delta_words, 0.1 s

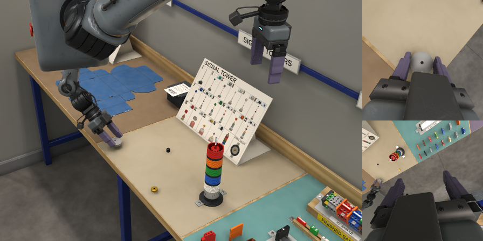R 221 515 1017, 0 100 0, 27 0 -96, 94. L -240 1126 1544, 64 73 -24, -35 0 -94, 55. Base. Camera 1160, 2 55 83, 100 -3 0

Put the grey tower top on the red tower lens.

R right 0 L right 9 up 34 near 6 tipaway 0 close 6 B500500500
